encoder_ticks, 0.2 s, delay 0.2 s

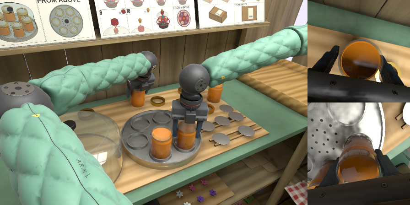R joints 112 33 -108 120 -78 76 -67, 627 -28 84, 0 0 -100, -51 -86 0, 66. L joints 100 22 -103 82 76 -68 65, 978 4 69, 46 0 -89, 0 -100 0, 80. Torso joints 497. Base. Camera 191 332 559, 74 -39 -54, -45 -89 3
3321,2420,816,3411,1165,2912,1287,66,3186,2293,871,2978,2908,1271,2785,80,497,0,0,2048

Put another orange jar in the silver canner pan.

3319,2420,815,3410,1164,2912,1286,80,3185,2291,871,2974,2909,1270,2783,56,497,0,0,2048
